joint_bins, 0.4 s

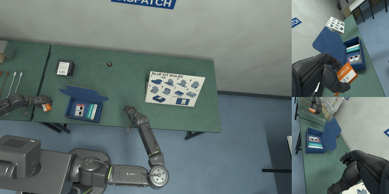R joints 44 94 -58 121 98 -40 -21, 417 -331 1090, 3 2 -100, 74 67 3, 75, tips 13 -5 104, 18 83 105, 3 83 105, -10 84 102, -23 81 90. L joints 18 66 -34 123 72 -55 -14, 412 217 1011, -1 0 -100, -57 82 0, 40, tips 13 -10 105, 17 -63 105, 4 -63 105, -11 -62 102, -23 -59 92. Torso joints 862. Base. Camera 108 -350 2227, 37 -6 -93, 14 -98 12

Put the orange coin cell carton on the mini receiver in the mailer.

128 128 128 128 128 128 128 239 128 128 128 128 128 128 128 128 128 128 128 128 128 128 128 161 65 93 100 117 99 95 79 128 128 128 128 128 128 128 128 128 128 128 128 128 128 128 128 128 128 128
